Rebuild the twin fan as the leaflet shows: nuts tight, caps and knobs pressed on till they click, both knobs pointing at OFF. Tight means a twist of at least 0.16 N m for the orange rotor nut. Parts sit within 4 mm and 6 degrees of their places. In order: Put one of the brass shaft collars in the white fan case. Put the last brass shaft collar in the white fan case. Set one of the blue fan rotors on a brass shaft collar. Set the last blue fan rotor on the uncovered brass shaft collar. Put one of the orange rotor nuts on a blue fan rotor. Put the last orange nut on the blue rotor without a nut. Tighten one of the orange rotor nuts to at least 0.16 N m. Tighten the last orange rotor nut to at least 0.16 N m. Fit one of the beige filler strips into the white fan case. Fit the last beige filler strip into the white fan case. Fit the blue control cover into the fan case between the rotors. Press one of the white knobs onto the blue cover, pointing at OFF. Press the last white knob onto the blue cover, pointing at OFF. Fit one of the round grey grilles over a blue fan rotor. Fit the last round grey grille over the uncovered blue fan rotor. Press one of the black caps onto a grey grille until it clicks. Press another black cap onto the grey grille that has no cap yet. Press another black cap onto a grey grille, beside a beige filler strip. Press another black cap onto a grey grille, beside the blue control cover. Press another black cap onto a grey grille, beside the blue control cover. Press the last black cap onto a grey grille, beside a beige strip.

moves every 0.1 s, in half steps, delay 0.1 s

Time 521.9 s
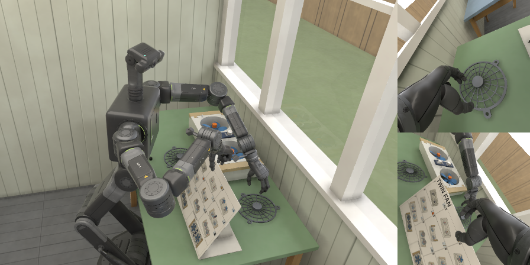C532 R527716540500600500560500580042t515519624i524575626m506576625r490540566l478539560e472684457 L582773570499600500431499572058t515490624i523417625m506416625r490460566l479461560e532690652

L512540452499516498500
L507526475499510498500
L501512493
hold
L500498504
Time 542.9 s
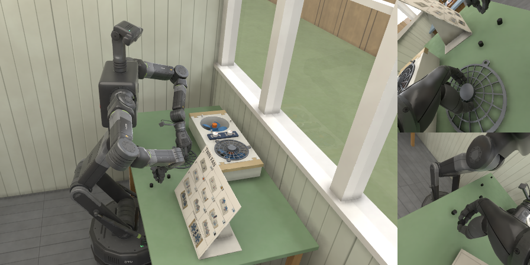C532 R468775586500600500443500582008t516537624i524560625m505559625r490541557l479541552e436692521 L491789654499600500461500592057t515490624i524417625m506417625r490460566l478460559e483710749

R597430557500546500500t501520492i498491497m500489495r500502499
R597428557500546500500t501522491i498489496m500488494e545502509 L498500501
R597430555499546498500t500519493i498490497m500489495
R597434555499546498500t501521491i498489496m500487494
R598438559502546499500t500514495i499492498m500490496
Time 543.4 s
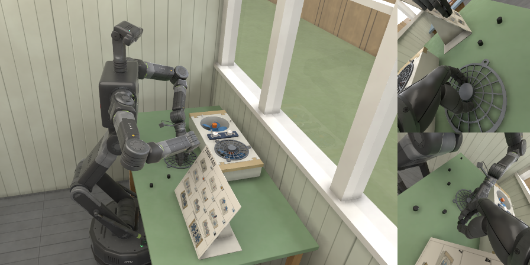C532 R492757599500600499479501598008t516537624i524560625m506559625r490543556l478542551e446693523 L491790654499600500461500592057t515490624i524417625m506417625r490460566l478460559e482711749

R601450560502548499500t500517494i499491497
R605462560499550498500t500519493i498491497m499488495
R608478561499552498500t501522491i498490496m499487494
R611490564499552498500e578502547
R611502564499552498500e580500556
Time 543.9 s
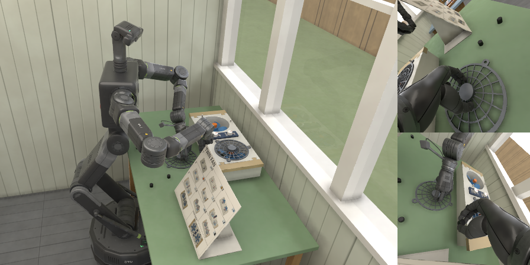C532 R518748614499600500521500598008t516537624i524559625m506559625r490543556l478542551e463695531 L491790654499600500461500592057t515490624i524417625m506417625r490460566l478460559e482711749

R611508564499552498500
R610512565501554497500
R611514564501554497500
R611512564499554498500
R611512564499554498500e570502594
